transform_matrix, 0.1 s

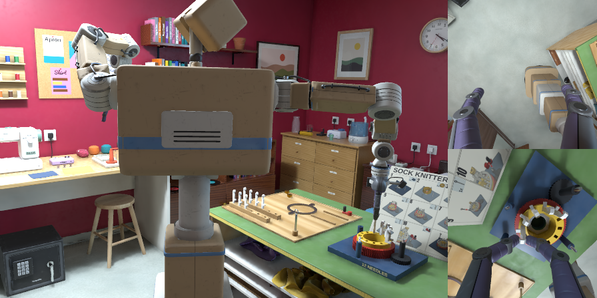R 65 -652 914, -1 0 -100, -88 48 1, 7, tips 0 -12 146, 0 12 146. L 453 279 1206, 0 0 -100, 0 -100 0, 126, tips 0 75 146, 0 -74 147. Base. Camera -1109 48 1380, 97 -12 -19, -12 -99 2
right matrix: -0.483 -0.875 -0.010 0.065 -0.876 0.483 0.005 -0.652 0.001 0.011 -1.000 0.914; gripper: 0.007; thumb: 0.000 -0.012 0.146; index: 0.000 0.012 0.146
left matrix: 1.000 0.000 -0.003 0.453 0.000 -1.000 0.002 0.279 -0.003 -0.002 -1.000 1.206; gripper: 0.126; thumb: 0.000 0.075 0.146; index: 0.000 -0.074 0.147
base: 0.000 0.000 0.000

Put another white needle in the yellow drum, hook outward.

right matrix: -0.483 -0.875 -0.009 0.065 -0.875 0.483 0.004 -0.652 0.001 0.010 -1.000 0.908; gripper: 0.000; thumb: 0.000 0.000 0.140; index: 0.000 -0.007 0.137
left matrix: 1.000 0.000 -0.002 0.453 0.000 -1.000 0.002 0.279 -0.002 -0.002 -1.000 1.205
